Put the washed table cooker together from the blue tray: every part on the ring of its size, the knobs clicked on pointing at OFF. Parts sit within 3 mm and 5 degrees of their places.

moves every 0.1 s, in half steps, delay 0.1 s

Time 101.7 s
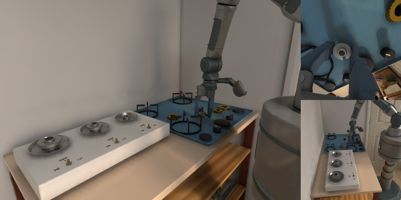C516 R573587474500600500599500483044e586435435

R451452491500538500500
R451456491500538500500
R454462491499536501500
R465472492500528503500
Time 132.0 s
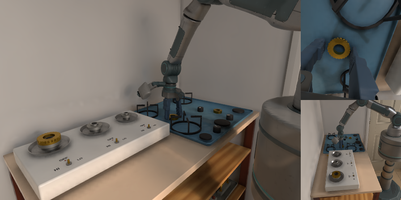C516 R526594482494600496413493450066e562454436

hold
R501500499500500500487
hold
hold
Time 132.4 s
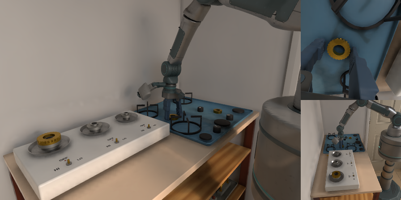C516 R526595482494600496413493450057e562454436

hold
R501500499501500499494
hold
hold
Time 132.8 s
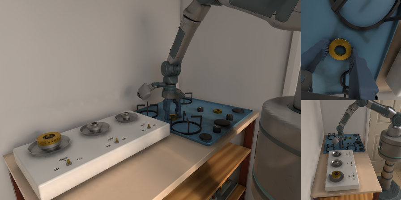C516 R526595482495600496413494450056e562454436

R501500499501500501500
hold
hold
R500486497
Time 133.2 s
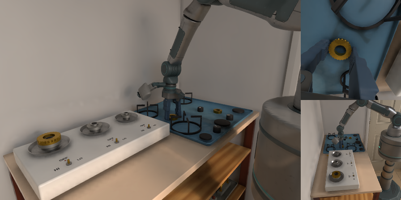C516 R526595482494600497413493450056e562454436

R493470493
R470452479500502500500
R445442464500504500500
R427440453500506500500
